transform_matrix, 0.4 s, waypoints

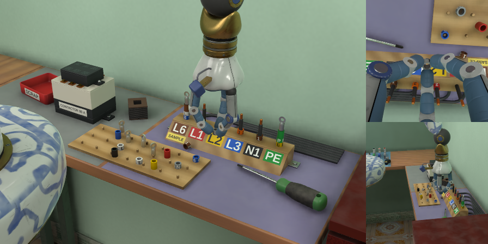R 512 -102 796, 0 0 -100, 33 95 0, 10, tips 0 -13 146, 11 7 147, -11 7 147. Base. Camera -151 -544 1243, 69 54 -48, 62 -78 1
matrix: -0.946 0.325 -0.004 0.512 0.325 0.946 -0.004 -0.102 0.002 -0.005 -1.000 0.796; gripper: 0.010; thumb: 0.000 -0.013 0.146; index: 0.011 0.007 0.147; middle: -0.011 0.007 0.147
base: 0.000 0.000 0.000

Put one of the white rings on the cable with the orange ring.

matrix: -0.989 0.151 0.000 0.582 0.151 0.989 -0.003 -0.110 -0.001 -0.003 -1.000 0.818; gripper: 0.006; thumb: 0.000 -0.012 0.146; index: 0.009 0.005 0.147; middle: -0.010 0.005 0.146
